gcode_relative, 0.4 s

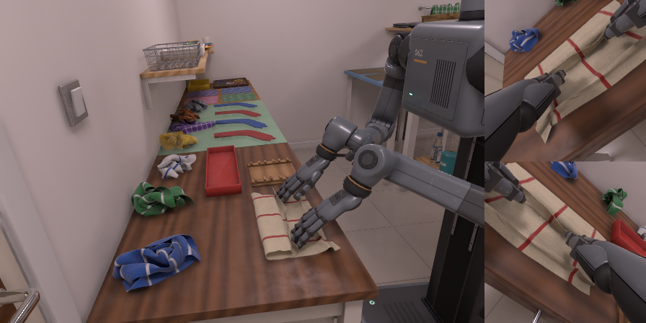R 412 -47 810, -12 0 -99, 99 2 -12, 28, tips 57 103 74, 33 143 97, 6 153 102, -22 144 97. L 406 136 809, -12 0 -99, -99 -2 12, 28, tips 58 -103 74, 33 -143 96, 6 -153 101, -22 -144 97. Base. Camera 632 783 1325, -1 -91 -41, -100 5 -8

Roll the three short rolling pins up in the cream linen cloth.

T1 G91 G1 X10.8 Y0.6 Z0.2 A-0.3 B-0.2 C0.0 S27.6
T2 G91 G1 X10.8 Y1.1 Z-0.2
